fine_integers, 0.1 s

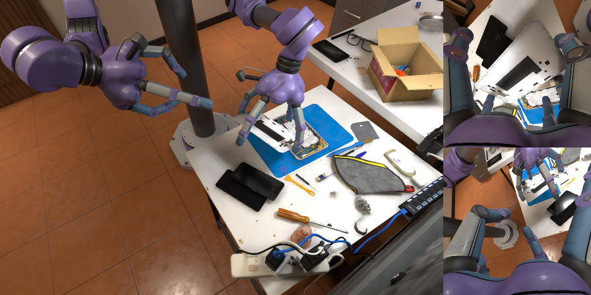R 617 -140 304, -15 76 -63, 39 -54 -74, 44, tips 0 -32 179, 146 0 157, 0 31 179, -146 0 157. L 698 74 126, 13 -32 -94, -93 -36 -1, 188, tips 0 104 179, 116 0 176, 0 -103 180, -116 0 177. Camera 1114 -172 689, -58 14 -80, 36 93 -10
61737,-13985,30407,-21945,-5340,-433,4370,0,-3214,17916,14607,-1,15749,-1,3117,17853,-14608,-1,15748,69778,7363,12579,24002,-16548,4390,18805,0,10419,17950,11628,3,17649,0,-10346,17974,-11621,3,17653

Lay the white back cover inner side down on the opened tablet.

61736,-13989,30398,-21960,-5346,-430,4386,0,-3218,17868,14618,-1,15707,-1,3155,17869,-14619,-1,15706,68023,9128,14390,22489,-18031,5637,17343,0,9440,18189,11578,3,17671,2,-8746,18384,-11571,3,17675
